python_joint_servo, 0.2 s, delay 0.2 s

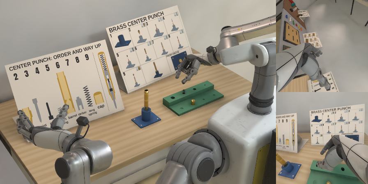R joints 100 84 -110 113 -103 15 -96, 603 -206 123, 10 65 -76, 99 -13 1, 14, tips 15 29 134, 16 72 136, 7 47 80, -11 43 71. L joints -16 54 73 137 -115 66 -64, 398 492 362, 91 -40 7, -41 -90 12, 104, tips 9 10 133, 25 -112 135, 6 -113 135, -11 -113 131. Torso joints 641. Base. Camera -580 886 1072, 68 -50 -54, -60 -80 -1
right.servo_j([1.748, 1.469, -1.916, 1.964, -1.793, 0.267, -1.677])
right.gripper.move(0.014)
right.move_thumb(0.015, 0.029, 0.134)
right.move_index(0.016, 0.072, 0.136)
right.move_middle(0.007, 0.047, 0.080)
right.move_ring(-0.011, 0.043, 0.071)
left.servo_j([-0.281, 0.934, 1.267, 2.397, -2.009, 1.157, -1.116])
left.gripper.move(0.104)
left.move_thumb(0.009, 0.010, 0.133)
left.move_index(0.025, -0.112, 0.135)
left.move_middle(0.006, -0.113, 0.135)
left.move_ring(-0.011, -0.113, 0.131)
torso.move(0.641)
base.move(0.000, 0.000, 0.000)

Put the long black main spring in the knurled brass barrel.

right.servo_j([1.627, 1.537, -1.888, 1.946, -1.946, 0.194, -1.541])
right.move_middle(0.007, 0.047, 0.079)
right.move_ring(-0.011, 0.044, 0.071)
left.servo_j([-0.281, 0.936, 1.266, 2.397, -2.010, 1.159, -1.114])
